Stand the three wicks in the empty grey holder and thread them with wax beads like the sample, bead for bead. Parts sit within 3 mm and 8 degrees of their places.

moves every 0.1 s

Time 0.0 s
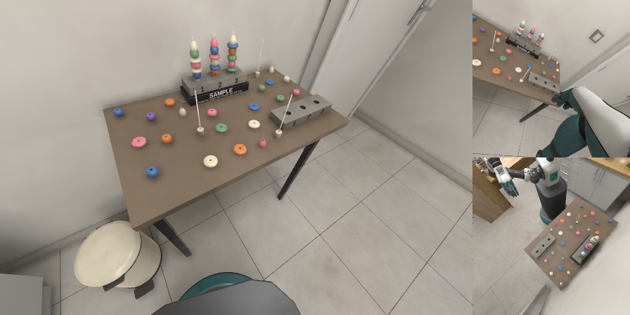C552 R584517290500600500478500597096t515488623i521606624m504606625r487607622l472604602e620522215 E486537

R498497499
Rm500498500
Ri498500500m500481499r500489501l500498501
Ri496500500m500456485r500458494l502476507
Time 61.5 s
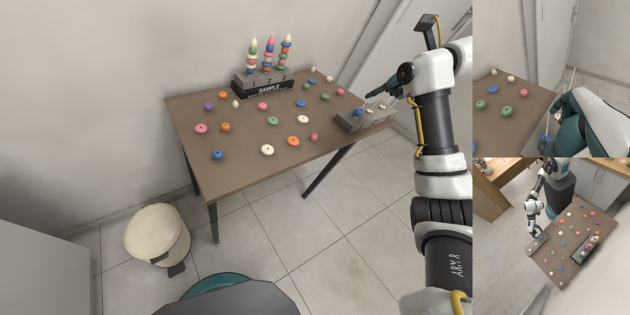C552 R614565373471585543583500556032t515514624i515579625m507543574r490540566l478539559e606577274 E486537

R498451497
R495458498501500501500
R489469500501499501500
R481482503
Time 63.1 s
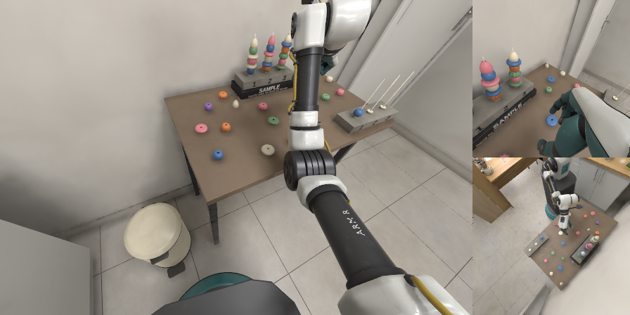C552 R554564390472591531573500568032t515514624i515579625m507543574r490540566l478539559e545580305 E486537

R444513511497497498500
R444512510497497498500
R444511509498497498500
R443511507498497497500
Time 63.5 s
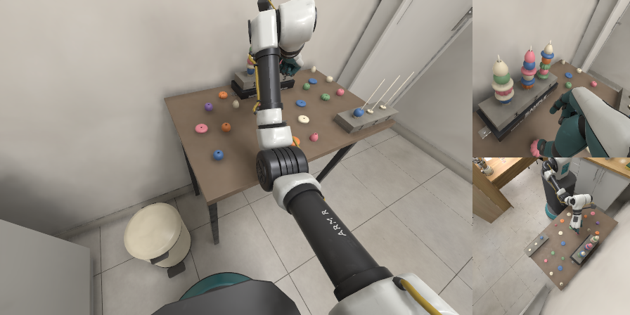C552 R532569394474593526570500571032t515514624i515579625m507543574r490540566l478539559e529578304 E486537

R443511506498497497500
R444512506
R445515506499498499500
R449519506499498499500
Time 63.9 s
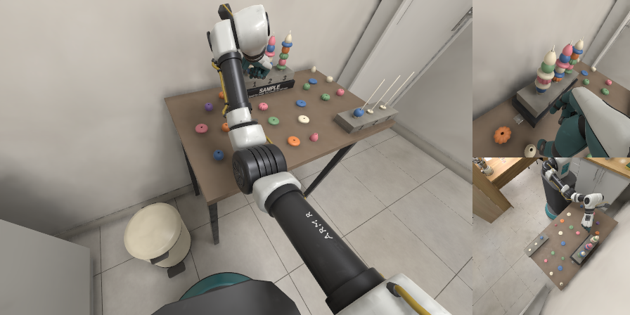C552 R511575397475594523568500573032t515514624i515579625m507543574r490540566l478539559e515574301 E486537

R456521507
R468522508500499499500
R481520508
R491514506
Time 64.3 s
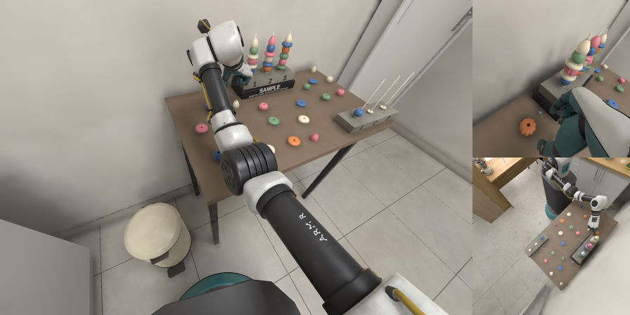C552 R500584401476595522567500574032t515514624i515579625m507543574r490540566l478539559e509572300 E486537

R497507503
hold
R499499499
hold
hold
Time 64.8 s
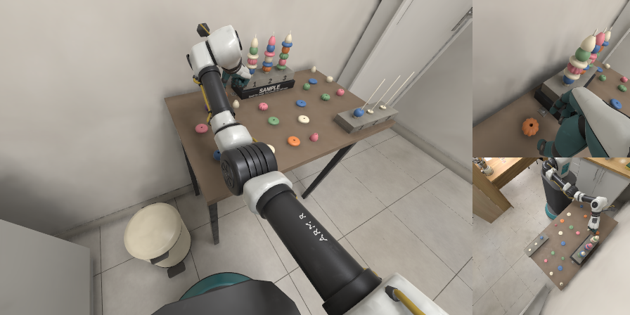C552 R499586402476595522567500574032t515514624i515579625m507543574r490540566l478539559e509572300 E486537

hold
R495504503
R490512508
R487518510
R488519509
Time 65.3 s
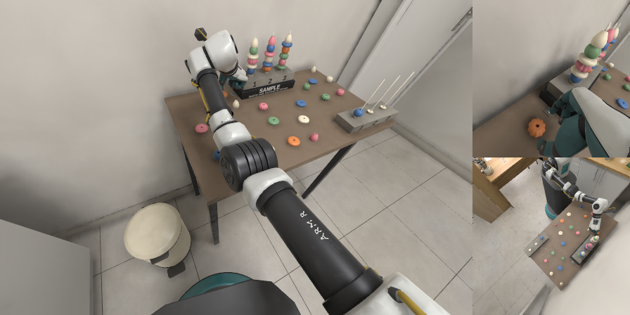C552 R496590405476595522567500574032t515514624i515579625m507543574r490540566l478539559e509569300 E486537

R491517506
R495513502t500501500i500499500
R497508500t500506500i500495500r500500499
R499503499t500501500i500499500r500500501
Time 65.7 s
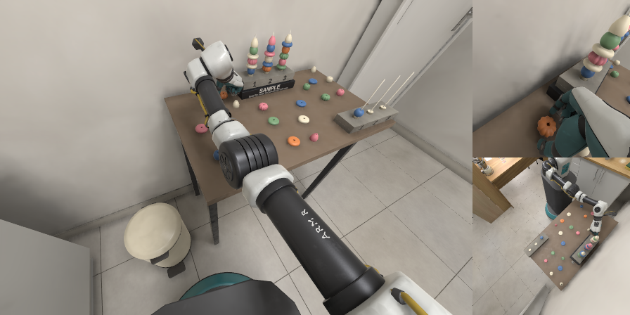C552 R494596407476595522567500574030t515516624i515577625m507543574r490540566l478539559e509567301 E486537

Rt500505500i500495500r500501500
R500498498t501500500i500501500r500500501
hold
Rt500499500i500502500
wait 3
R500498497
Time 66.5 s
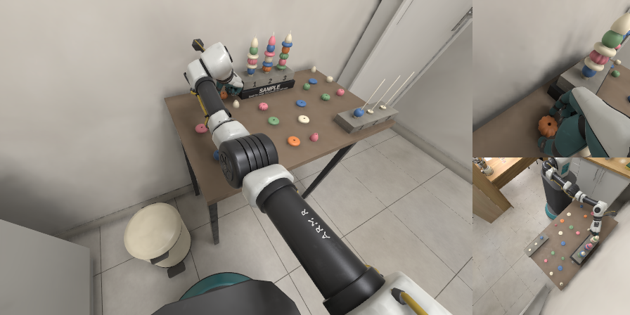C552 R494597407476595522567500574027t515518624i515577625m507543574r490540566l478539559e509566301 E486537

hold
hold
R500498498
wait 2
Rt500505500i500495500
hold
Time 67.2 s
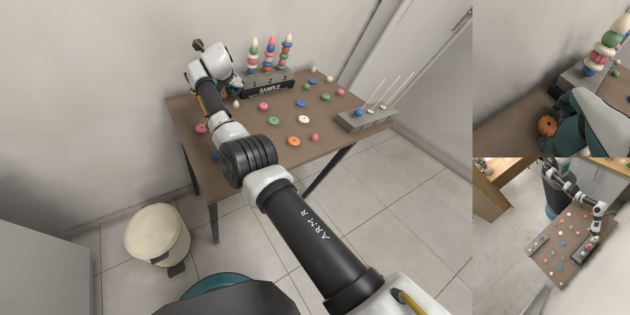C552 R494597407476595522567500574026t515518624i515576626m507543574r490540566l478539559e509567301 E486537

Ri500495500
Rt500504500i500495500
Ri500494500
Rt500501500i500498500
Rt501505499i501494499m500500499r500500498l500500499
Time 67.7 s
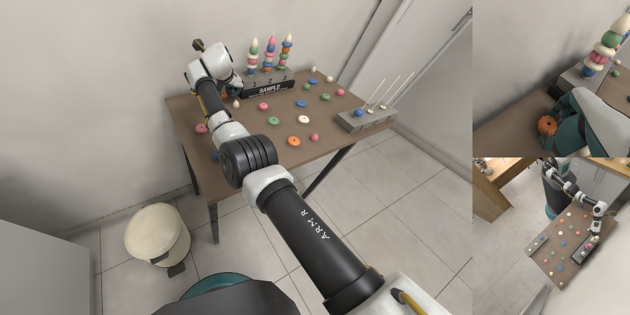C552 R494597407476595522567500574020t515522625i515570626m507543574r490540566l478539559e509567301 E486537

Rt500510498i501490497m500500497r500500497l501500497
R501493497t500511497i501489497
R502483497t500513497i501488497m500500497r500500497l501501497
R508472495t501513498m500500497r500500497l501501498
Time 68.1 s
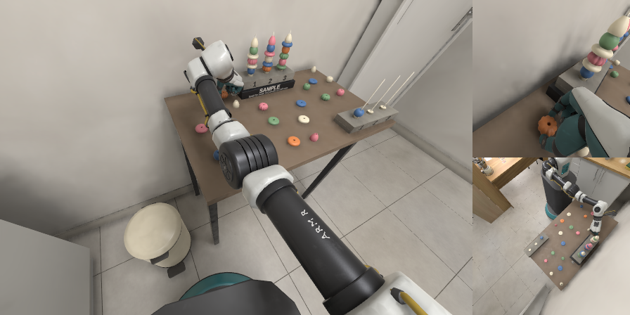C552 R494596407476595522567500574018t515523624i515569625m507543571r490540563l479539557e509567301 E486537

R515464492m500500497r500500497l500500498
R525463489m500500497r500500497l500500498
R532466487499500500500
R538471486m500500497r500501497l500501498
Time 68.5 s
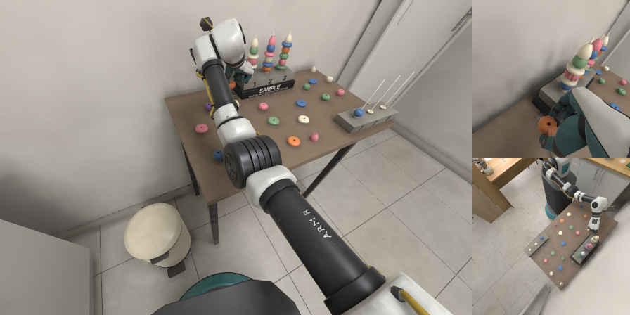C552 R503582404476595522567500574018t514523625i515569625m507543567r490540560l479540554e512569301 E486537

R543473484
R547475484499499499500
R550477485m500501498r500501498l500501498
R552478486
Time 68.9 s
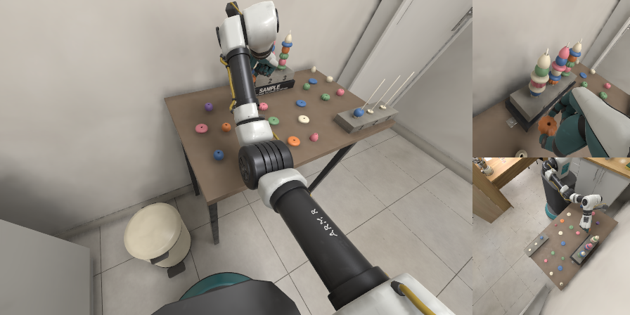C552 R521572398476595521567500575018t514523625i515569625m507544565r490541557l478541552e520573303 E486537

R553481487
R553482489t502513497m500501499r499502499
R554482490
R554483491500500499500
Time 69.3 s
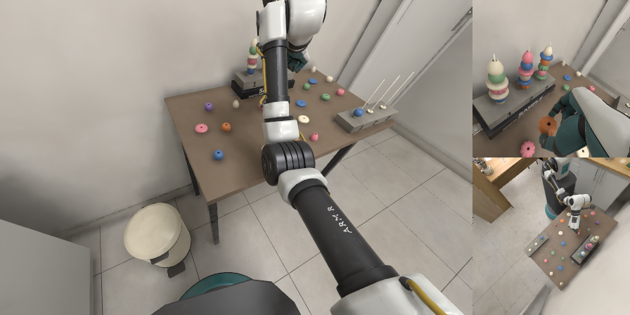C552 R542566393476595521567500575019t515523625i515569625m507545563r490543556l478542551e533574306 E486537

R555484491
R554484492
R555484492
R555484492
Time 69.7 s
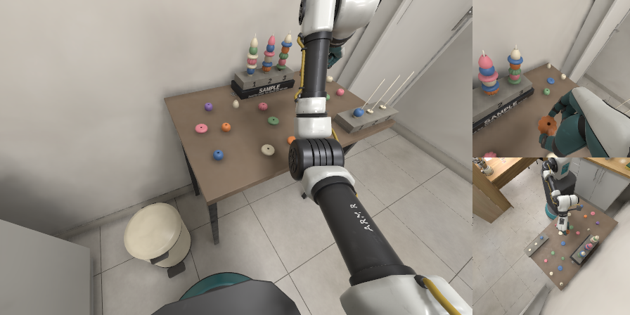C552 R561561391477595521566500575019t515523625i515569625m507545563r490543556l478542551e549572307 E486537

R555485492
R555485492
R555485492
R555484491
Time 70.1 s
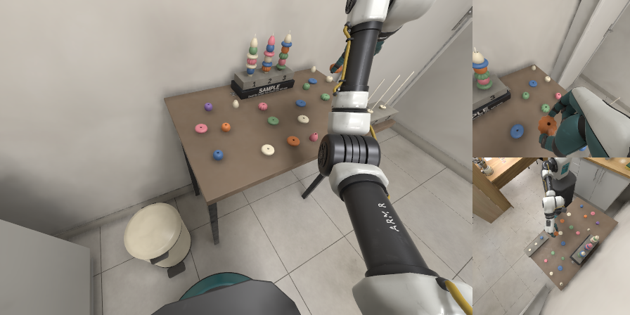C552 R586555388477595520566500575019t515523625i515569625m507545563r490543556l478542551e564567306 E486537

R555484490
R554484490
R554485489
R554486487
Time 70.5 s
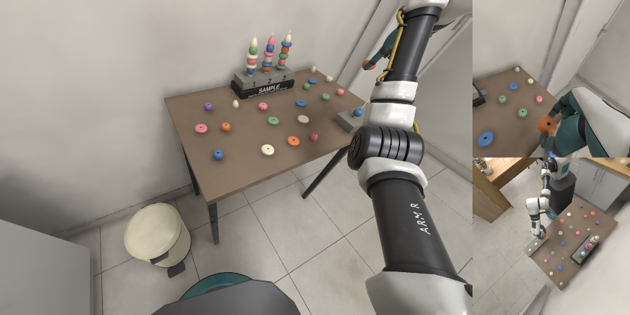C552 R607550384477595520566500575019t515523625i515569625m507545563r490543556l478542551e576559303 E486537

R554487486501499500500
R551491486
R546496487
R538501489501500500500
